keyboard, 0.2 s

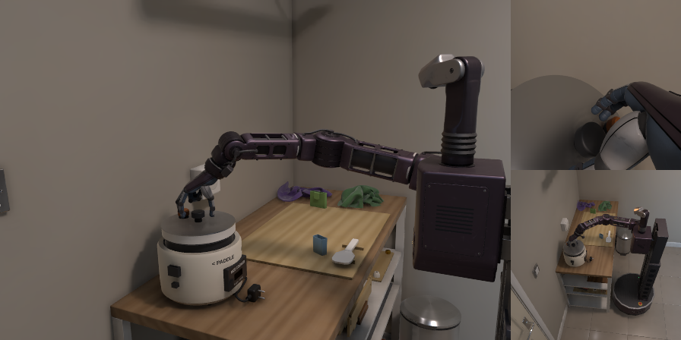R -164 365 1104, -1 100 2, -100 -1 3, 63, tips 13 1 104, 20 77 105, 6 77 105, -8 35 53, -18 33 48. Base. Camera 588, -1 22 97, 100 3 0

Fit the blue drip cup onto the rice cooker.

> x1 ring 0 -1 1 little 0 -1 1
